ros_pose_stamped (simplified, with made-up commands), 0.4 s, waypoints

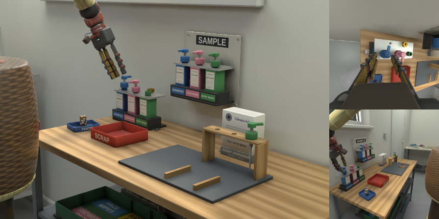R 647 502 206, 33 -29 -90, 33 -86 39, 45. Base. Camera -69 -1326 517, 44 87 -23, 89 -45 1
pose: {position: {x: 0.6473, y: 0.5024, z: 0.2063}, orientation: {x: 0.955, y: 0.195, z: 0.134, w: 0.177}}
gripper: {position: 0.0452}
base: {forward: 0.0000, left: 0.0000, turn_left: 0.000}

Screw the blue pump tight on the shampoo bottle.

pose: {position: {x: 0.6509, y: 0.4987, z: 0.2118}, orientation: {x: 0.865, y: 0.468, z: 0.056, w: 0.173}}
base: {forward: 0.0003, left: 0.0006, turn_left: 0.000}
